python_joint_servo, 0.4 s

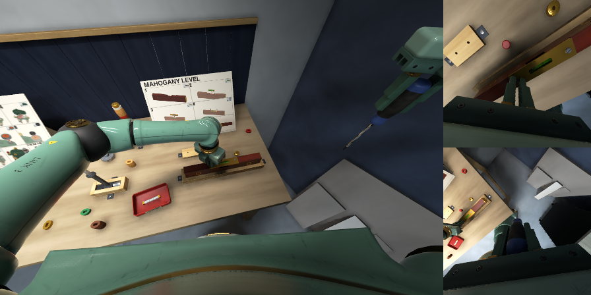R joints 131 77 -101 119 164 -141 -63, 333 -372 432, 0 -2 -100, -30 -95 2, 29. L joints 73 13 -98 87 97 -91 66, 417 21 82, 0 0 -100, -62 -78 0, 8. Torso joints 440. Base. Head -4 54. Camera 108 -4 627, 58 -4 -81, -6 -100 0
right.servo_j([2.290, 1.337, -1.758, 2.071, 2.871, -2.458, -1.106])
right.gripper.move(0.029)
left.servo_j([1.266, 0.230, -1.718, 1.512, 1.693, -1.589, 1.152])
left.gripper.move(0.008)
torso.move(0.440)
base.move(0.000, 0.000, 0.000)
head.move(-0.063, 0.950)

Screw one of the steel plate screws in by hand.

right.servo_j([2.290, 1.340, -1.758, 2.069, 2.871, -2.460, -1.109])
right.gripper.move(0.000)
left.servo_j([1.234, 0.228, -1.675, 1.505, 1.678, -1.620, 0.224])
left.gripper.move(0.000)
head.move(-0.064, 0.949)
